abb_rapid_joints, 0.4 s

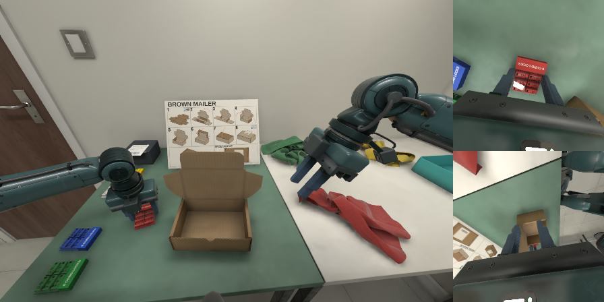R joints 99 66 -74 123 -65 88 -25, 358 -194 181, 3 37 -93, -100 8 -1, 34. L joints 85 54 -89 115 78 -87 78, 436 225 18, 13 4 -99, 29 -96 -1, 56. Torso joints 246. Base. Camera 119 -7 427, 85 -6 -52, -8 -100 0
T_ROB_R: MoveAbsJ [98.7,66.3,-74.4,122.6,-64.6,87.9,-25.0], vmax, fine, tool0;
T_ROB_R: g_MoveTo 34.2;
T_ROB_L: MoveAbsJ [85.1,54.2,-89.4,115.3,78.1,-86.8,78.0], vmax, fine, tool0;
T_ROB_L: g_MoveTo 55.6;
Set_torso [246.2];
Set_base [0.0,0.0,0.0];

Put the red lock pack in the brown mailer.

T_ROB_R: MoveAbsJ [98.7,66.4,-74.5,122.7,-64.7,87.8,-25.0], vmax, fine, tool0;
T_ROB_L: MoveAbsJ [87.9,54.1,-90.1,115.5,80.2,-87.6,78.2], vmax, fine, tool0;
T_ROB_L: g_MoveTo 49.4;
